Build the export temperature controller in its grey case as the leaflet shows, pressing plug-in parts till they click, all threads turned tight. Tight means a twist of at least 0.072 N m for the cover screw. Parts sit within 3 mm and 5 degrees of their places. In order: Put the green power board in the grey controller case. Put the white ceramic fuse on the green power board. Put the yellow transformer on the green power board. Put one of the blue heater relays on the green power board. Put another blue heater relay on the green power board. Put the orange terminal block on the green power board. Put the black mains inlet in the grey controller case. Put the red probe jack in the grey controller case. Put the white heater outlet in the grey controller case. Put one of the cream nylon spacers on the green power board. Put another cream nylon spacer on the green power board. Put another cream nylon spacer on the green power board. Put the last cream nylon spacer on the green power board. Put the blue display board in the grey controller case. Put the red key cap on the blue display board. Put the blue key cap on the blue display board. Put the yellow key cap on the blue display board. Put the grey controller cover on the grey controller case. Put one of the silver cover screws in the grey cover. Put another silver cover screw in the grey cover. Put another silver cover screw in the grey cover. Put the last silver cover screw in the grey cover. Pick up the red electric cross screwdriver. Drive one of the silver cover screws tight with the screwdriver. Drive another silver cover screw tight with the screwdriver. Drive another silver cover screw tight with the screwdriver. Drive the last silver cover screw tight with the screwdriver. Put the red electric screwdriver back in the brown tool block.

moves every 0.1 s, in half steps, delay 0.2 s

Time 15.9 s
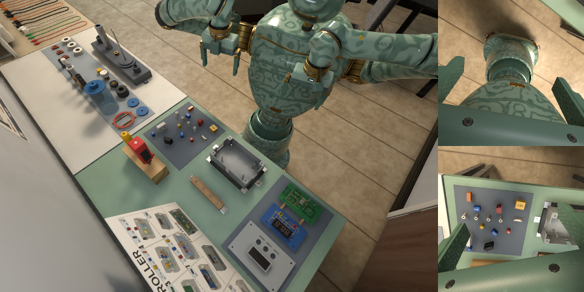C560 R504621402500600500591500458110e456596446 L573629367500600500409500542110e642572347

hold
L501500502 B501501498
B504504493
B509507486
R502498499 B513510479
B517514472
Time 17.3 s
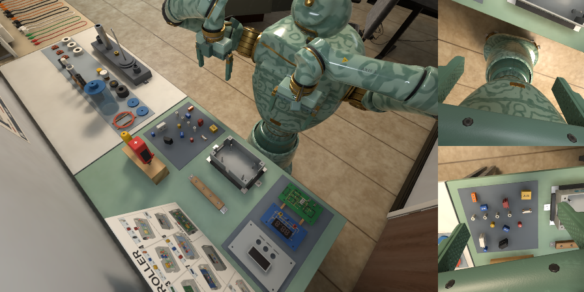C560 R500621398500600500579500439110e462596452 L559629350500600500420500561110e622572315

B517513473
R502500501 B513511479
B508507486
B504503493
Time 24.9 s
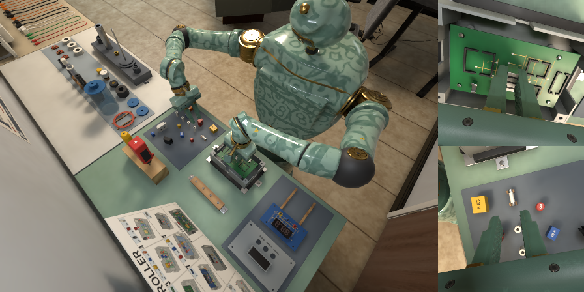C560 R480663376531590469430500429024e463628464 L521676336500600500429500570011e578604295

L502510501
L500510500
L500508500
L502508501
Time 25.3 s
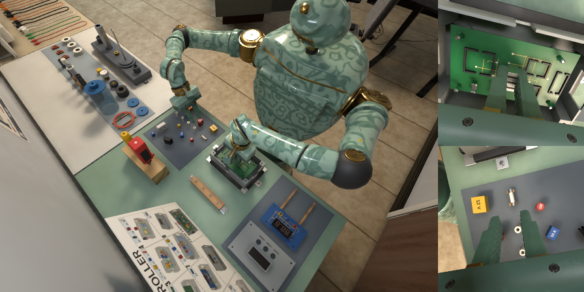C560 R480663376531590469430500429024e463628464 L521678336500600500429500570011e578606295

L502510501
L502510501
L500510500
L500510500
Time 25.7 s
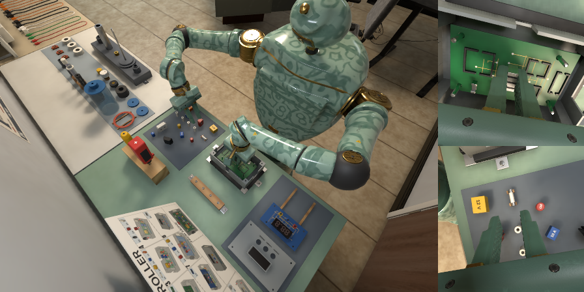C560 R480663376531590469430500429024e463628464 L521681336500600500429500570011e577607294

L503510499
L503510499
L500510500
L500514500
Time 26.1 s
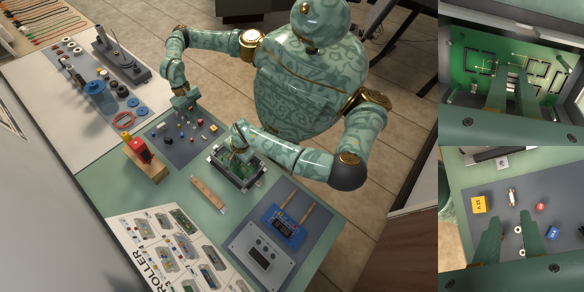C560 R480663376531590469430500429024e463628464 L521683336500600500429500570011e577609294

L500500500
hold
hold
hold
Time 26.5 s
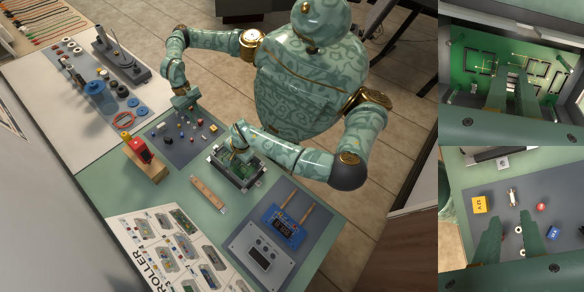C560 R480663377531590469430500429024e463628464 L521683336500600499429500570011e577609294

hold
hold
L500500500500500500511
hold
hold
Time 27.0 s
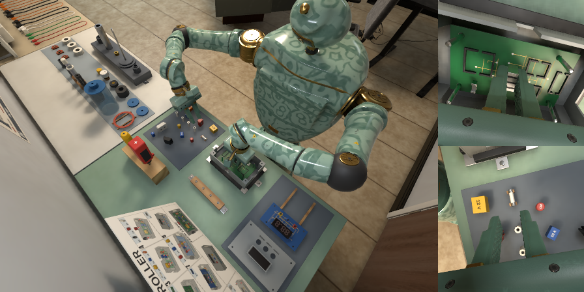C560 R480663376531590469430500429024e463628464 L521683336500600500429500570011e577609294

hold
L502496501
L502484501
L502466501
L502444501
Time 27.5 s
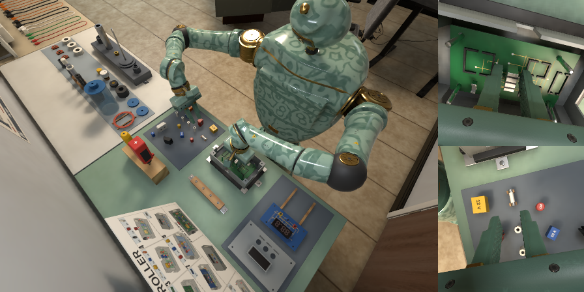C560 R480663376531590469430500429024e463628464 L521683336500600500429500570022e577609294

R503500499 L502430497
R513514487 L518428469
R528530473 L538440436
R535544466 L555466407
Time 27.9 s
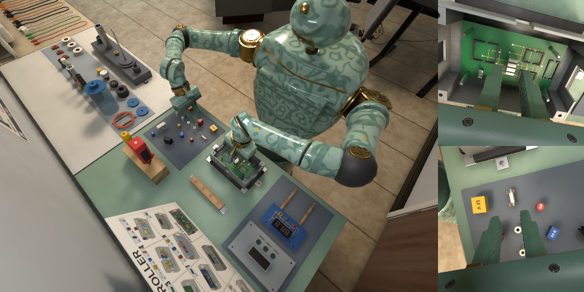C560 R480663376531590469430500429024e463628464 L521672335499600499429500570022e579601295

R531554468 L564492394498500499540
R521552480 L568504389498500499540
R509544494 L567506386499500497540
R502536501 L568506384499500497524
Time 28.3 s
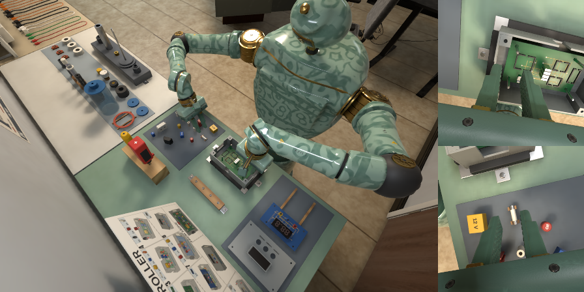C560 R486673370531590469430500429024e462632457 L532664317499600499429500570040e597598286

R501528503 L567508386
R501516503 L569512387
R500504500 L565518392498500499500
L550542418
